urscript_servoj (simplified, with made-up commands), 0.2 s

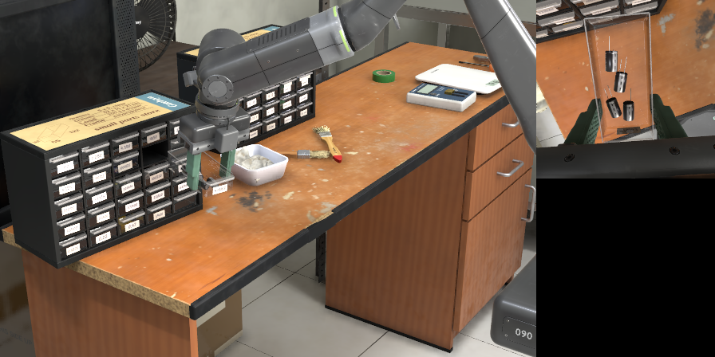R joints 60 46 67 -12 59 52, 283 -597 135, -7 -22 -97, -96 29 0, 55. Torso joints 332. Camera 1337 299 734, -74 -54 -40, -59 81 -1
servoj([1.0512, 0.7954, 1.1622, -0.2017, 1.0286, 0.9037])
rq_move(128)
set_torso([0.332])

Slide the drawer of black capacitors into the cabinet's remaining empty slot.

servoj([1.0517, 0.7969, 1.1456, -0.1815, 1.0222, 0.7902])
rq_move(142)
